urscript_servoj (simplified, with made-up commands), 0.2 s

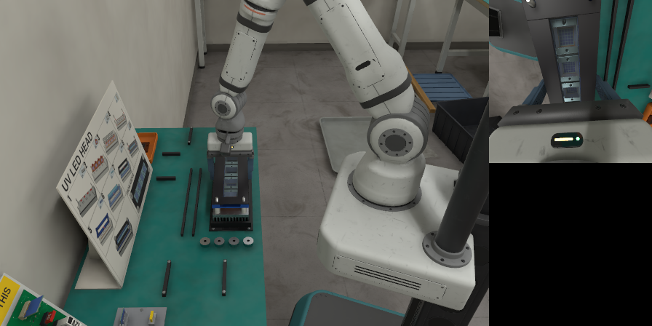R joints 1 30 132 0 18 68, 445 -5 873, 0 0 -100, 93 37 0, 90. Torso joints 541. Base. Camera 86 811 1600, 29 -74 -61, -93 -36 -1
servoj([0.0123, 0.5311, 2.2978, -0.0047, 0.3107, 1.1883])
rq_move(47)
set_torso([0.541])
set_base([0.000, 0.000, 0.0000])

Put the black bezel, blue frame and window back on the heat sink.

servoj([0.0151, 0.5283, 2.2991, -0.0039, 0.3121, 1.1848])
rq_move(19)
set_base([0.000, 0.000, -0.0001])
